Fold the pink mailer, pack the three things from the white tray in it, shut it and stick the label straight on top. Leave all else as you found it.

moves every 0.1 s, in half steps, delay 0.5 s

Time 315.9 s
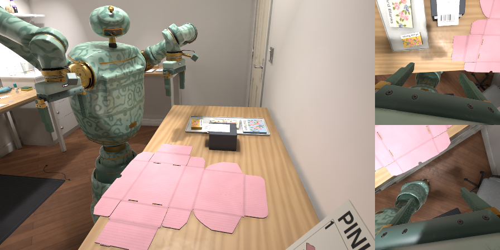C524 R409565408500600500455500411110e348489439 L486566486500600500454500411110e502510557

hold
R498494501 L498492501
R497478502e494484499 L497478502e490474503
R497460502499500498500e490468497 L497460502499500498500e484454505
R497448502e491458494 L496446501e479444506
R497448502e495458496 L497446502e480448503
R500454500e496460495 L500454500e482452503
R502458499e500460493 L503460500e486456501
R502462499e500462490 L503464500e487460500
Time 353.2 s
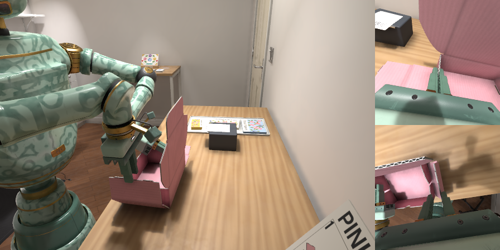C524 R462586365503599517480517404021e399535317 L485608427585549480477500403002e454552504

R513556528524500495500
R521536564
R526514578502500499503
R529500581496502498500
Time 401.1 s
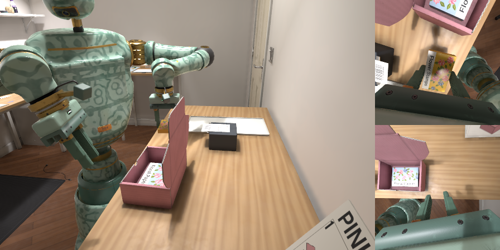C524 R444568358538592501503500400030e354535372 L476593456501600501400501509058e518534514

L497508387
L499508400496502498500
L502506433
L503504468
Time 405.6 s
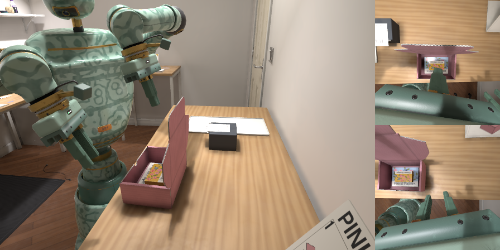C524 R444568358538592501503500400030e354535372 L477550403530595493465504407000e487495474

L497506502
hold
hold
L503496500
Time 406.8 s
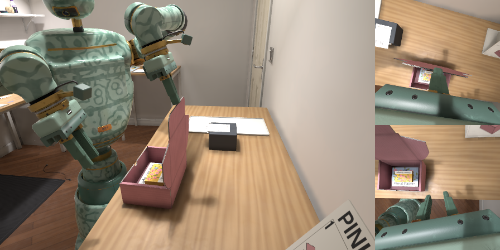C524 R444568358538592501503500400030e354535372 L491550400533594493480500402000e489497474

L447560510
L460576507e501532482
L471576505
L484572502
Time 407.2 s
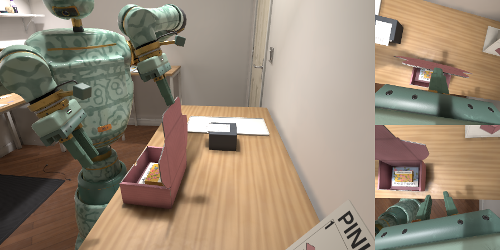C524 R444568358538592501503500400030e354535372 L485551401534594493480500402000e488496474

L494562502
L495502506
L492440516
L495406536
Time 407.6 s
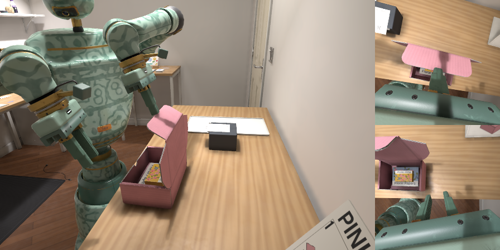C524 R444568358538592501503500400030e354535372 L475561403534594493480500402000e487497472

L503412553500504500510
L517450562500524500507
L530490565500546500500
L538514567499558498500e586536583
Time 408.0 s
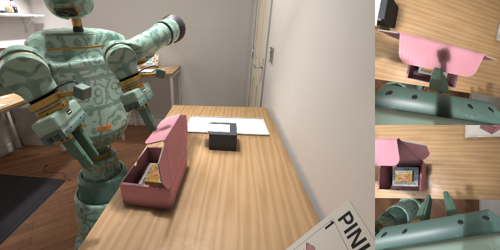C524 R444568358538592502503500400030e354535372 L472570404534594493480500402000e487502470

L536518568499560498511e581548587
L534518567500562497500e575556592
L534516567500562497505e563560593
L532516566500560497500
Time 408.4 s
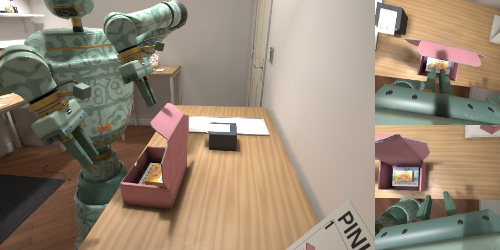C524 R444568358538592502503500400030e354534372 L473554413533594490473500404010e491491480

L534516567499560498505
L534516567499560498500
L531516567500558497505
L530516565500556497500
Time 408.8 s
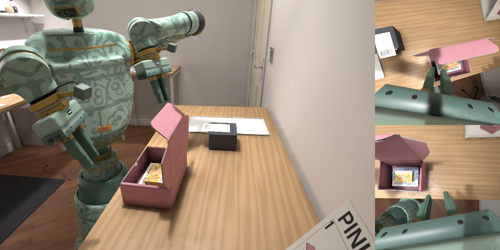C524 R444568358538592501503500400030e354535372 L481557427526593476435499424015e509500499

L528514559500552497500
L517510539499536498500
L507506520500518500500
hold
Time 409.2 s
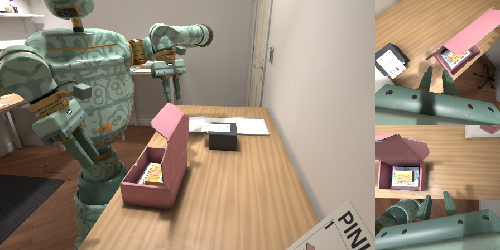C524 R444568358538592502503500400030e354535372 L488561441514593466409499459025e518513521

L500500500502502499500
hold
L498498501500500500500
hold
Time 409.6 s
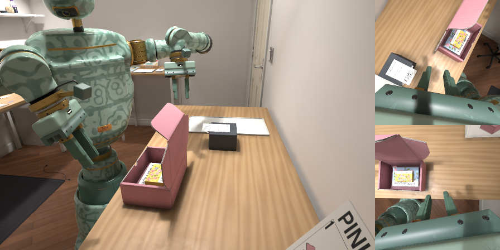C524 R444568358538592501503500400030e354535372 L493563452502593462400500493030e519522540

B500495505
B500486515
B500476526
B501466536
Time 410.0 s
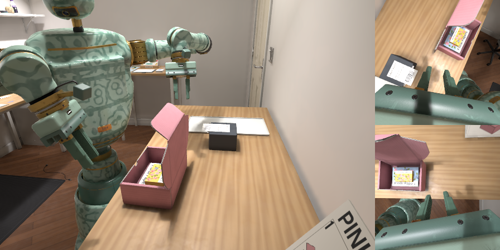C524 R444568358538592501503500400030e354535372 L493564453502593463400500496030e519522540

L497500500 B501458545
B502451553
B502446559
B503442563
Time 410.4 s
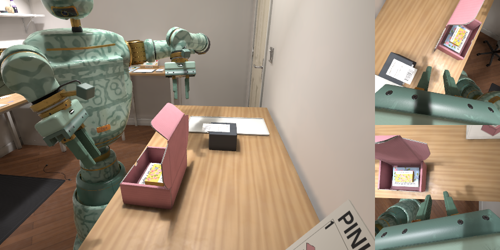C524 R445568358538592502506500400030e355535370 L492564454502593462400500493030e516522541

B503440565
B503440564
B503442562
B503447558
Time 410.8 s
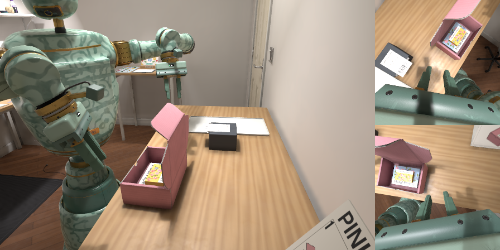C524 R451568354537592508520500402030e359535356 L484564456508593463402500480030e498522546

B502452552
B501459544
B501467535
B500477525
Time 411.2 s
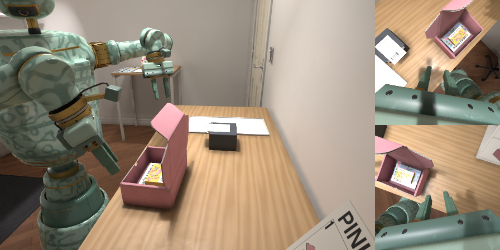C524 R459568351535592515537500407030e369535336 L473564457514593465407500462030e471522549

B500487515
hold
hold
hold
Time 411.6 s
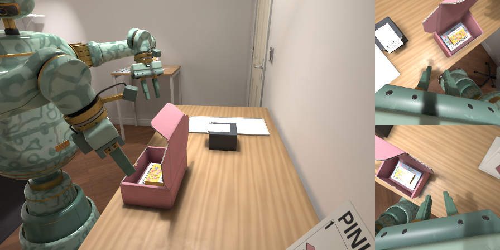C524 R467568350533592520550500414030e380535321 L465564457519593468414500449030e448522547

hold
L499498498
hold
hold
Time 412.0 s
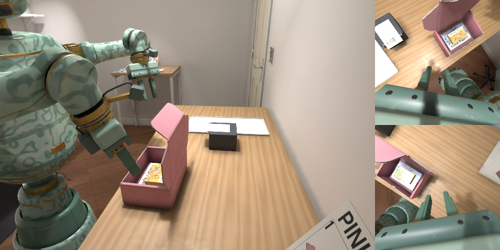C524 R469568350532592521554500416030e385535316 L463564457520593469416500446030e441522546

hold
hold
R507492502502478499500 L531498491497522500500
R515486504505456496500 L564496482494544499500
R521486504506446495500 L580496477493554498500
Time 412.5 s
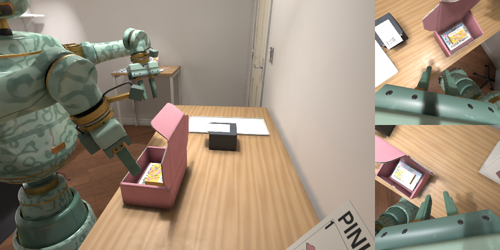C524 R469568350532592521554500416030e385535316 L463564457520593468416500446030e441522545

R519486505505444496500 L579496478492554496500
R516484505505446496500 L577496479492554496500
R516482505506446495500 L575494480492554496500
R518484504506446495500 L577496479493554498500
R519488508505450496500 L573500474493550498500
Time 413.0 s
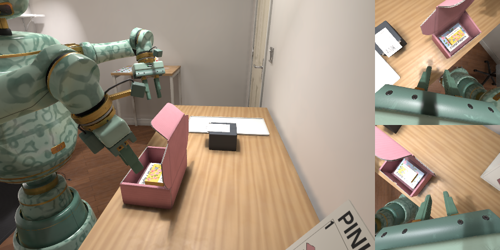C524 R470566351530592527566501425030e387535318 L469563455515592464409499459030e442524544

R530506530500468497500 L552514453496530498500
R539524551 L529526435
R528524544 L510522447
R514512522500502500500 L503510475
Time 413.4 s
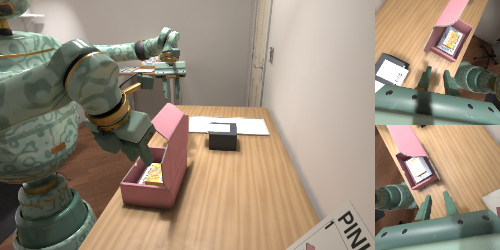C524 R474563351519589541590501456030e394534324 L486563450500590456400499498030e448527535

L500500490499500498500
hold
hold
hold
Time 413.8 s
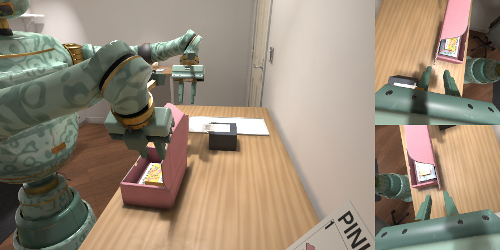C524 R480565357509588546598500480030e405532335 L497566441489588454402499521030e455530520

hold
R498498501
hold
R498498501 L497498500
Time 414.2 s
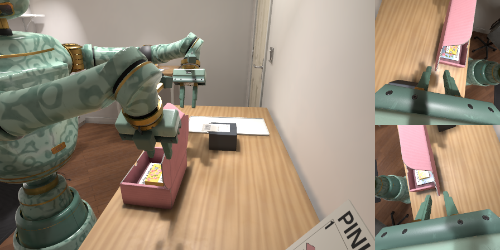C524 R482566360510588546598500479030e406533338 L498567437490588454402500521030e456531517

hold
R498498501
hold
R500502503 L499502498
R500520513 L494520489
R503540523 L491540479500500500497
R503552528 L491552472
R503548528 L492548473
R501530517 L492530483
L496510495
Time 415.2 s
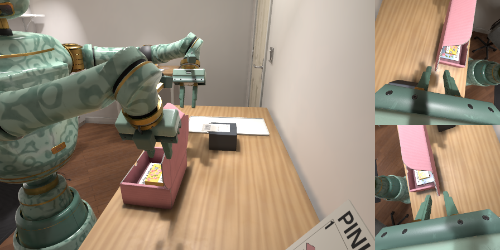C524 R482566360510588546598500479030e406533338 L498567437490588454402500521030e456531517

hold
R498498501500502500470 L498498501500502500473
hold
hold
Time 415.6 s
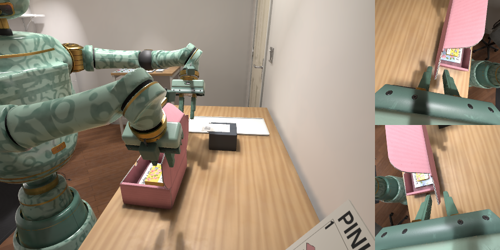C524 R483576365509588546598500479030e406539339 L496577432490588454402500521027e456536514

hold
hold
hold
R493498500500520500500 L493498500500480500500
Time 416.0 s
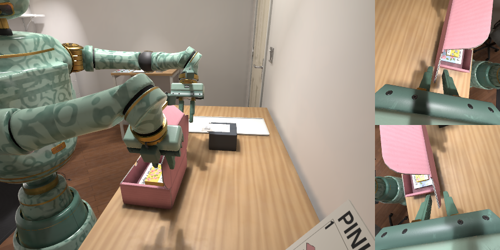C524 R483577366510588546598500478018e406540339 L496578432490588454402500522010e456537514

R485498504500540500500 L487498500500460500500
R480498507502550499500 L480498500499450498500e490488540
R480498510502550499500 L479498499499450498500
R484500512502548499500 L482498499499450498500
R484500512502548499500 L480498497499450498500
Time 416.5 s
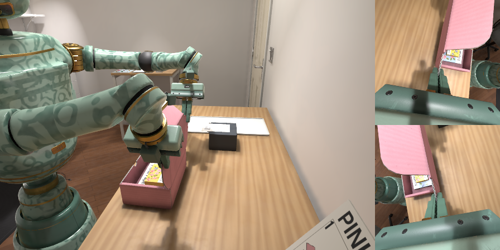C524 R483577366510588546598500478002e406540339 L496578432489588454402500522002e456537513

R482500513500548497500 L481498495499452498500
R484500515500550497500 L480500493499452498500
R486500515502550499500 L481500492497450500500
R489500516502548499500 L483500491497452500500
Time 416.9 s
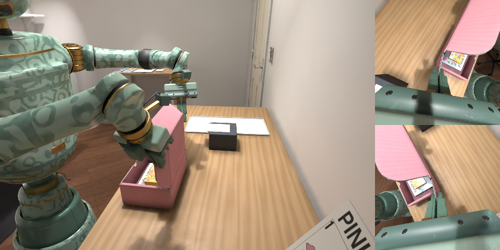C524 R480577367525588540586499448002e398543329 L493578432506588453401501490002e455535521

R491500517502546496500 L484500489499452498500
R491500517502548496500 L485502486498452497500
R492500519502548496500 L485502486496452498500
R493502520502548493500 L485502486495452496500
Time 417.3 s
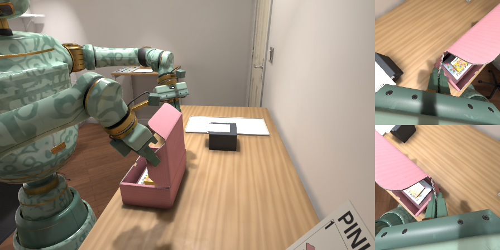C524 R477577369540587528561497421002e391544323 L489578431524587457411503455002e454533524

R493502520502546493500 L486504485495454496500
R493502520504546492500 L485502484494454495500
R496502521504546492500e528490524 L487504482494452495500
R495504519503542490500 L486506485492456493500
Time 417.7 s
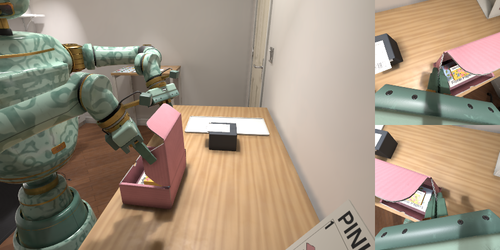C524 R475578372550586513529497404002e391543323 L486578429540586467433503426002e455530520

R489510516501526482500 L483512491492474483500
R483516511497508472500 L479518499492492473500e501508482
R477520510493498468500 L474522502494500469500
R477522510491498469500 L474524502494502469500
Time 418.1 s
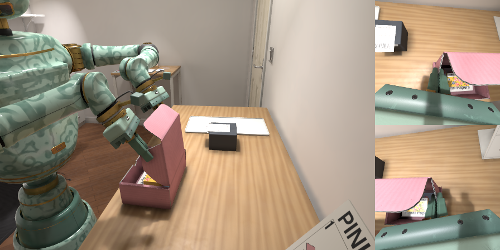C524 R474578376556583495493498400002e395542326 L483579427553583481463502407002e458528510

R479524509493498470500 L477528503494502469500
R480526507493496470500 L480530503495504471500
R480528507493496470500 L480532503495504471500e496562491
R482530506492496473500 L480534503495504471500e490578493
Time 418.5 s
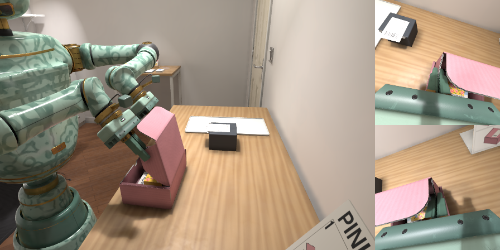C524 R471580378565574483472502404002e396544328 L480581426567574488484499401002e459527502

R482532506493496478500 L481536502496504475500e484582499
R485534506494496485500 L484538502499504483500e482574506
R485538506496496491500 L484542502501504492500e482564509
R486540505496496498500 L485544504502504496500e482550509
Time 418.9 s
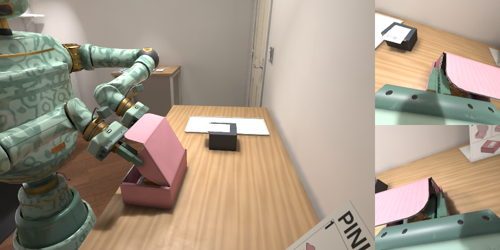C524 R467585379581554479473503404002e391553326 L475585427583554485483498401002e459534498

R491530504 L488534501e489530506
R495520504501498512500
R498514504
hold
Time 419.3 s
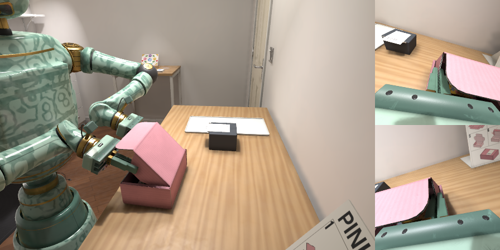C524 R463590380591536478475503403003e386561326 L472591427592536481481497402003e456550498

L496514501504500509510
hold
hold
hold
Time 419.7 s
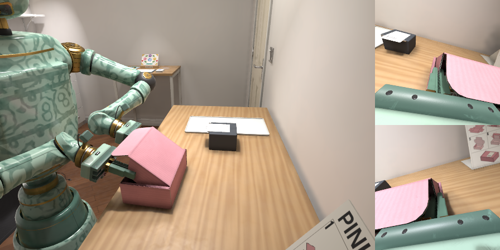C524 R461594380593530478477501403003e384564326 L470595428593530479479497402003e453557499

L497498502
L476490505e486530511
L456482511501500502505e470560523
L449472516508504507500e463566531
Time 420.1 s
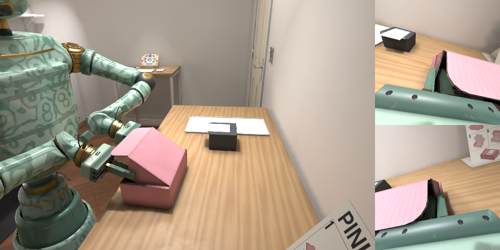C524 R461595380592532478477502403003e384564327 L470596428592533479479498402013e453557499

L454464522515506514510e464556532
L470456530527510522500e474534532
L482450536537516532500e488514527
L487448530543524537510e504492512
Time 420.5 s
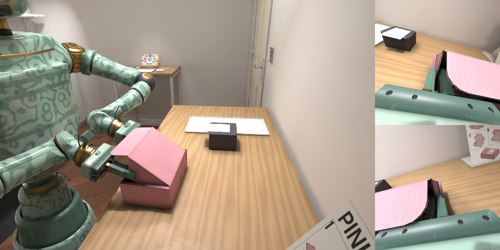C524 R461595380592532478477502403002e384564327 L468596428592534480479498402013e452559500

L495448506546534538500e538434494
L501450482548544537509e562380483
L503452468551550537500e562358476
L505454461548554537510e540386467
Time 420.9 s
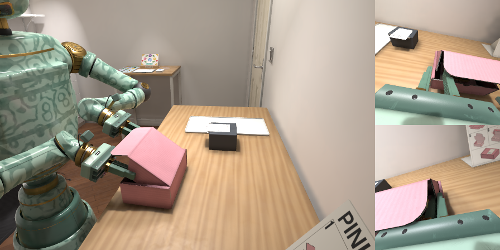C524 R461595380592532478477502403002e384564327 L459590431588543480476504403028e446570507

L505456456546556538500e523426455
L505470451539556541504e510468444
L504494436527558545500e500512437
L502520430519560551503
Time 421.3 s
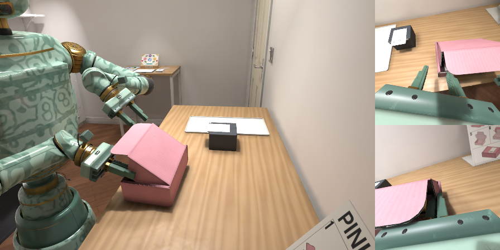C524 R461594381592533480477504403002e384563326 L457579435566573482449527419046e452558507

L501530432516560554500e490526427
R502506496500500503510 L502530433516558554504e488506418
L502528433514558552500e486484405
R493502498501502504509 L502524443513550543500e483472412
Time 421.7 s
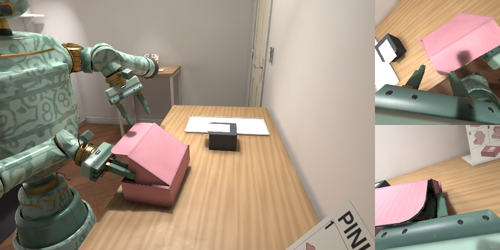C524 R461595381592533479477503403003e384564326 L458571427538592490415530457060e458541499

R471488505e493502498 L501514469507528525500
R452480506500498503506e484500489
R447476500497494510500e477488477
R451478479493486523518e473458458
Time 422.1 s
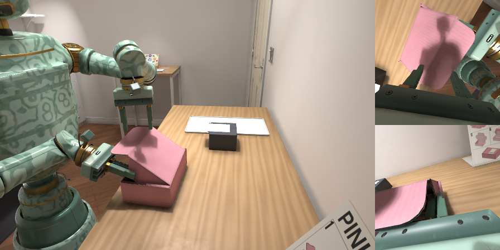C524 R461595381592533480478501402004e384564326 L459576413496600496400496500067e456546483

R463482448484474545500e461404432 L500500500
R478488434478462557515
R500494447478450554500
R519502468479440549516
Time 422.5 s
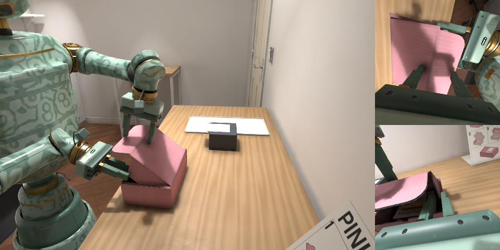C524 R456593382591535480478501402019e383564325 L459579405475597505406475522067e454541471

R533506480481434545500
R539506485483430541514
R540506490485430536500
R539508498489428531509
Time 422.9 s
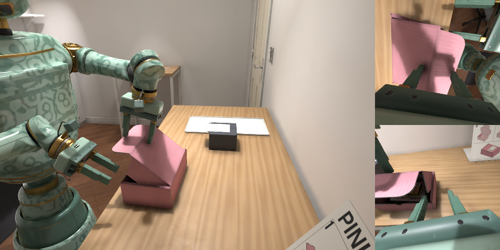C524 R448590373581558490496488401052e375548313 L459579405476597505405476521067e454542471

R538514514495424526500
R538518527500422523509
R535520529503426520500
R528514524504438515500
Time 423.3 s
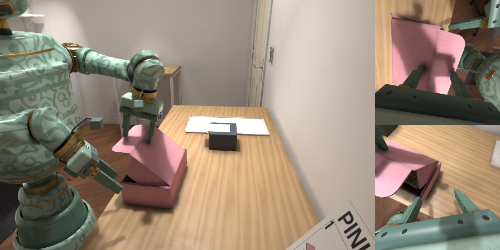C524 R454591368557581513545482413082e374531310 L459579405476597505405476521067e454542471

R516508515503462508500
R506502508502482503500
hold
hold
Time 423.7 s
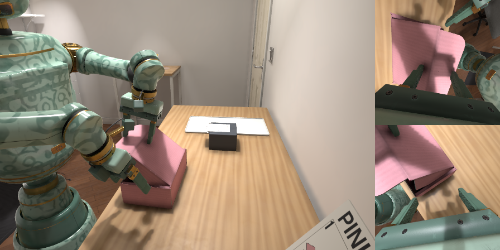C524 R462594370527591532586492449100e386529317 L459579405476597505405476521067e454542471

R502512509499498498500 L508522501496498485509
R506522518499494498500 L516542501495494471505
R505528516 L517542499493494465500
R502522506500498500500 L516528501492496463489
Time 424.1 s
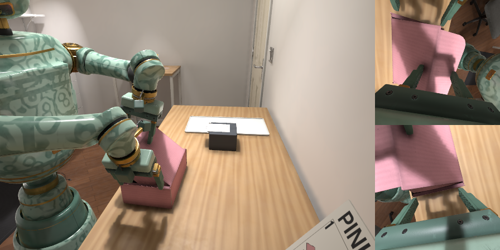C524 R466596373509591540598500478100e395533325 L459579405476597505405476521067e454542471

R498514501 L513518500494498462500
R497512500 L510512500494500462492e495530514
L510508500495500464500e494528512
L507508500495500464490
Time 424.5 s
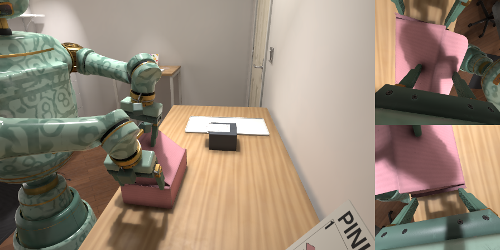C524 R467599375508591540598500481100e397535327 L460584405486599503403486520072e453546473

L507508500494500462492
L507508500494500462495
L507510500494500462495
L506512501494498462500
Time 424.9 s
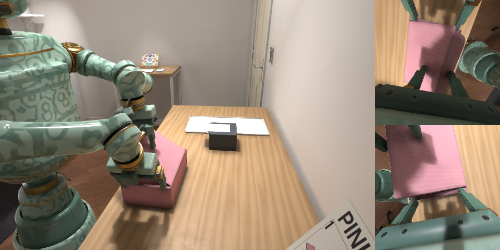C524 R467600376509591541598499482100e397536327 L463588405513599498403513519054e452552476

L503514500494498462496
L501516502494500462497
L497520502494500462500
L492522503496500465500
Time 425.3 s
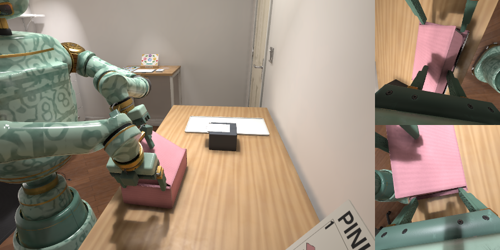C524 R467600376509591541598499481100e397536327 L463589405538592493409539517041e451557478

L494516502497500477500
hold
hold
hold
